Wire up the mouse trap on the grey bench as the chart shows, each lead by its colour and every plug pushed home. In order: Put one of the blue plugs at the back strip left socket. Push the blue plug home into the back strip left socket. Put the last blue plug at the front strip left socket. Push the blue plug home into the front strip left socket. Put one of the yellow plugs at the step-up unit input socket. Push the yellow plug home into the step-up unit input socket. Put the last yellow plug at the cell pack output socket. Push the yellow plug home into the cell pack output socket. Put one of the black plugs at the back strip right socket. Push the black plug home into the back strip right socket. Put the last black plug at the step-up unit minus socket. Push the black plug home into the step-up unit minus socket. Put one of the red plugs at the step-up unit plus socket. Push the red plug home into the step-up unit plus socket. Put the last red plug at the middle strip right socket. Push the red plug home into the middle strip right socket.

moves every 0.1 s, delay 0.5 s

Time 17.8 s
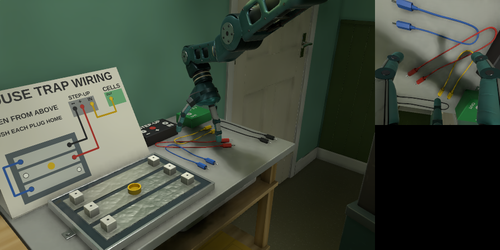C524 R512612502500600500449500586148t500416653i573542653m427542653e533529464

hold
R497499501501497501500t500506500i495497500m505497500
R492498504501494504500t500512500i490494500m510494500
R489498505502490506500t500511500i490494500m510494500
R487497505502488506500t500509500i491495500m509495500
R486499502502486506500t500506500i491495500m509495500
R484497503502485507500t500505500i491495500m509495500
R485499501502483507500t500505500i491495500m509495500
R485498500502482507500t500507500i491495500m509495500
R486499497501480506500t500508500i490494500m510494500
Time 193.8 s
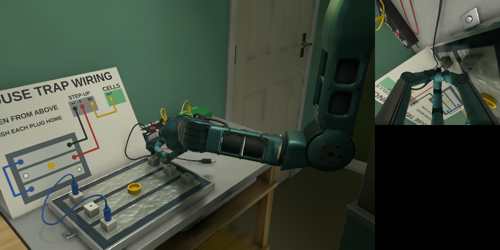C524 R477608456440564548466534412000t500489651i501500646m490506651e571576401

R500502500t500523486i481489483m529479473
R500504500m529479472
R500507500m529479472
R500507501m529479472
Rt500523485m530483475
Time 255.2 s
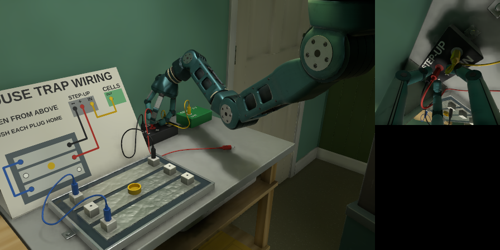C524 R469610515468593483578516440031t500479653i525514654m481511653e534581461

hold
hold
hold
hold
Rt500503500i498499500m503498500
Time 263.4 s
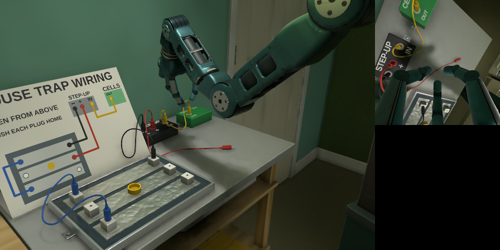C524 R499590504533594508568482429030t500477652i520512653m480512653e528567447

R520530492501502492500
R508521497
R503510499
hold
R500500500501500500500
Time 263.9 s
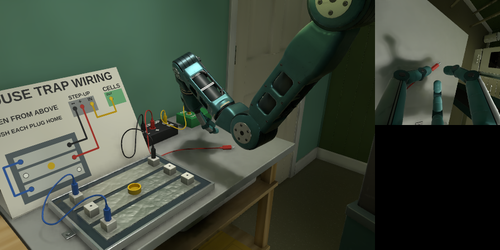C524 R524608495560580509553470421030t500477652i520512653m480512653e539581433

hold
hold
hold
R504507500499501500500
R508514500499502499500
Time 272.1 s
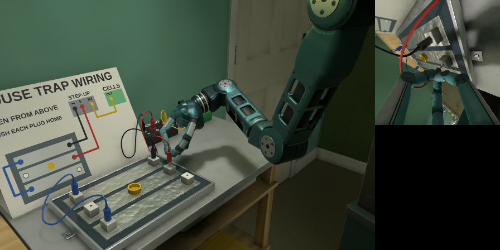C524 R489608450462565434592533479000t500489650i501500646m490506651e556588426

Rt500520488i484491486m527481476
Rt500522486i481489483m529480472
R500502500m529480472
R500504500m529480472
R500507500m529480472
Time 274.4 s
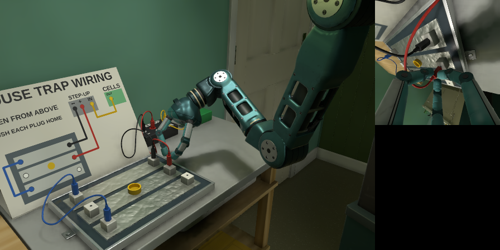C524 R488608449471582451596524484016t500482651i510506648m484509652e555589423

R497501496519501488500
R498501498512501492500t500499500
hold
hold
Rt500499501
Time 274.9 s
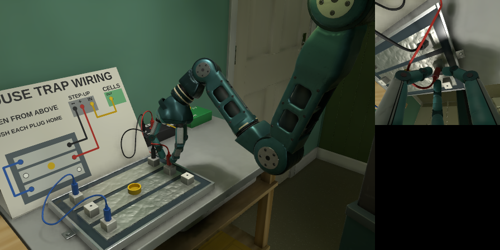C524 R487608448491599486599507488025t500479652i518510652m482510652e551589418

hold
hold
hold
hold
hold
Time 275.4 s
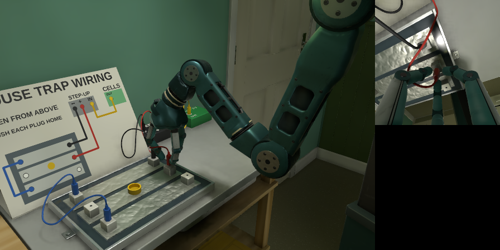C524 R487609448500600500599500487025t500479652i518510652m482510652e549589415

hold
hold
Rt500500499
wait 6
R499500500t500503500i497498500m503498500
Rt500504500i496498500m504498500
Ri496498500m504497500
Rt500504501i496498500m504497500
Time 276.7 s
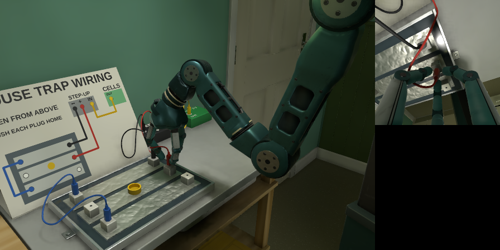C524 R487609448500600500599500487026t500479652i518510652m482510652e549589415

Rt500504501i496498500m504497500
Rt500504500i496498500m505497500
Rt500506500i496498500m502499500
Rt500501499i496498500m500500499
Rt500506497i494496497m508495496
Rt500516491i481489487m521488487
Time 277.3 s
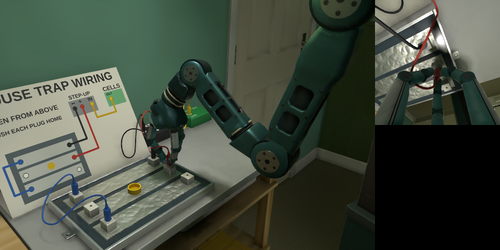C524 R487609448500600500599500487015t500484653i513508652m487508653e549589415

Rt500522488i475486481m528484481
Ri476486482
Rt500520489m526485482
R500500500
R500501500
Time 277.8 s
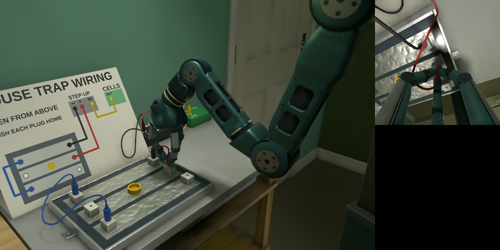C524 R487609448500600500599500487009t500486653i510506653m489507653e549589415

R500504500
R501507500
R501509499t500522487i474485480m529484479
R501512500t500525484i471483476m531482475
R501513500t500527482i469482473m534481471
R501513500t500527483m534481472
R501511499
R501510499
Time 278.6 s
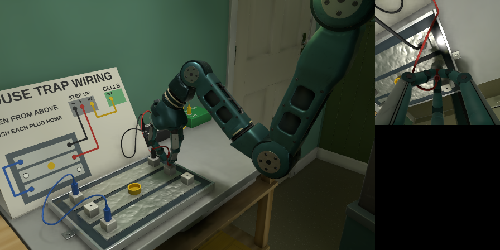C524 R487609447499600500599501487007t500488652i509505652m490506652e549589415

R501505500
R500501500
R500500500
hold
hold
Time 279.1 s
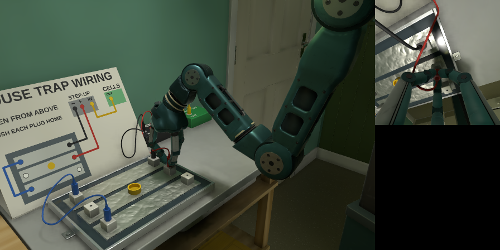C524 R487611447498600501599502487006t500488652i509505651m490506652e550589414

R500499500t500524485i472484477m531482476
R500498500t500516490i480488485m522487484
R500497500t500501497i497498496m505497495
R500496500t500490500i509505500m492505499
R500491500t500489501i511507501m490506500
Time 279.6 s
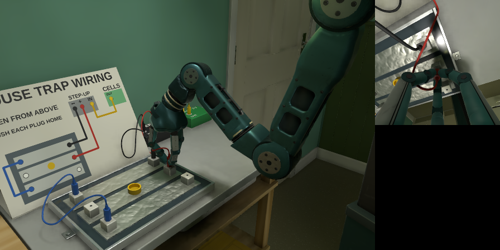C524 R487610448500600500599500487006t500488652i509505652m490506652e550589414

R500484500t500489502i512507502m489506501
R500475500t500493501i506503501m494503501
R499466500t500495500i501501500m499501500
R499461500t500498500
R500463500t500502500
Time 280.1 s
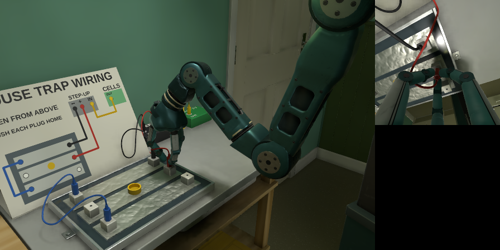C524 R487609448500600500599500487015t500483651i513507651m487508651e550589415

R501477499t500504500
R501491500
R500499500
hold
hold
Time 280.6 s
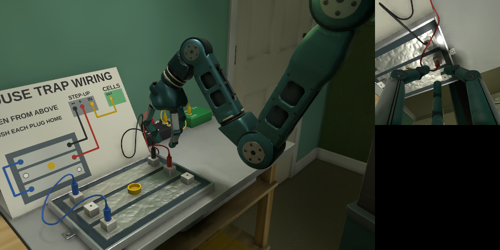C524 R487594448499600500599501487034t500473653i521512652m479512652e542586420

hold
R506491503501500503500t500494500i505503500m495503500
R514482506501501508500t500488500i510506500m490506500
R526478513499503512500t500486500i512507500m488507500
R537480519495503514500
R544482522494503514500
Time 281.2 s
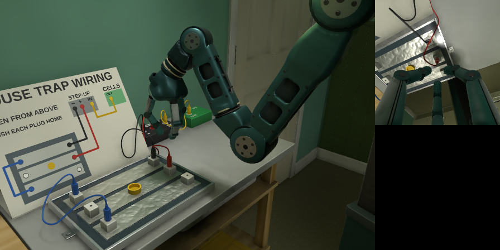C524 R487590447500600500599500487031t500477653i521512652m479512652e538584422

R546484523495503513500
R546485523496502511500
R546485523497502510500
R544486522499502511500
R540487520501502511500
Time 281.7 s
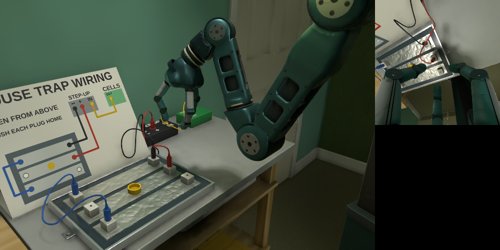C524 R496582452485599498598515484057t500463653i532518652m469518652e544585427

R532490516502502509500
R523492512502501506500
R512496506
hold
hold
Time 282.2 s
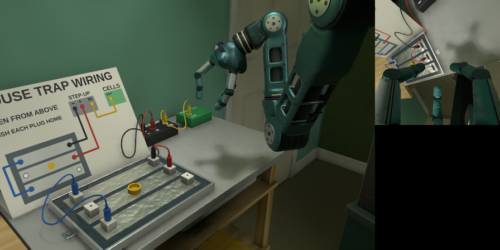C524 R519573465463593493591535479060t500462653i533519652m467519652e562585436

hold
hold
hold
hold
hold
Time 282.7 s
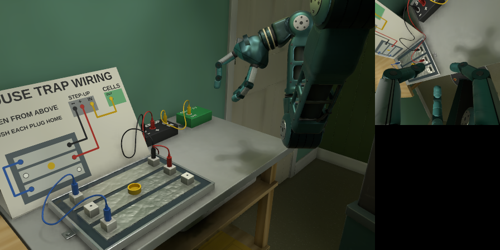C524 R529570470454589496587544478060t500462653i533519652m467519652e570585437

hold
hold
hold
hold
hold
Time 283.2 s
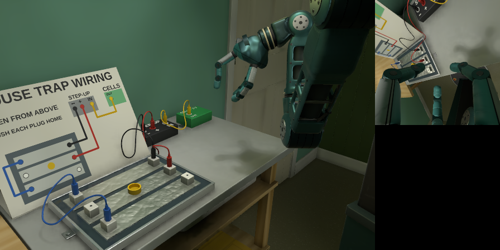C524 R529570470454589496587544478060t500462653i533519652m467519652e569584438

hold
hold
hold
hold
hold
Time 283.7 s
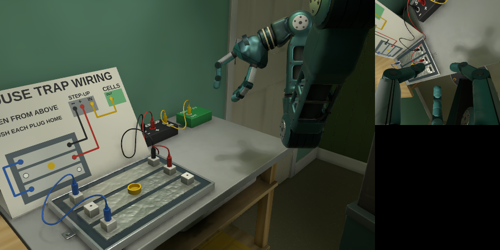C524 R529570470454589496587544478060t500462653i533519652m467519652e569584438

done
